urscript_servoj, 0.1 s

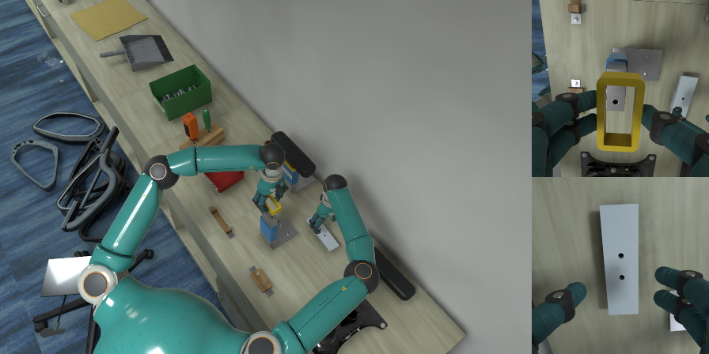R joints 111 58 -76 71 95 -89 -108, 628 -227 94, 0 -1 -100, -82 57 0, 59, tips 0 -39 145, 12 38 146, -12 38 146. L joints 147 31 -95 65 -56 90 32, 528 -55 261, 1 -1 -100, 86 -50 1, 30, tips 0 23 145, 12 -24 146, -12 -24 146. Torso joints 376. Base. Camera -114 -312 1355, 54 23 -81, 41 -91 1
servoj([1.9389, 1.0079, -1.3324, 1.2332, 1.6574, -1.5611, -1.8819]) # right
rq_move(135) # right
set_thumb([0.000, -0.039, 0.145]) # right
set_index([0.012, 0.038, 0.146]) # right
set_middle([-0.012, 0.038, 0.146]) # right
servoj([2.5604, 0.5405, -1.6585, 1.1420, -0.9846, 1.5730, 0.5601]) # left
rq_move(194) # left
set_thumb([0.000, 0.023, 0.145]) # left
set_index([0.012, -0.024, 0.146]) # left
set_middle([-0.012, -0.024, 0.146]) # left
set_torso([0.376])
set_base([0.000, 0.000, 0.0000])

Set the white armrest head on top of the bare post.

servoj([1.9308, 1.0045, -1.3333, 1.2323, 1.6532, -1.5531, -1.8774]) # right
rq_move(134) # right
servoj([2.5535, 0.5455, -1.6616, 1.1634, -0.9909, 1.5577, 0.5707]) # left
rq_move(223) # left
set_thumb([0.000, -0.008, 0.129]) # left
set_index([0.012, 0.002, 0.136]) # left
set_middle([-0.012, 0.002, 0.136]) # left
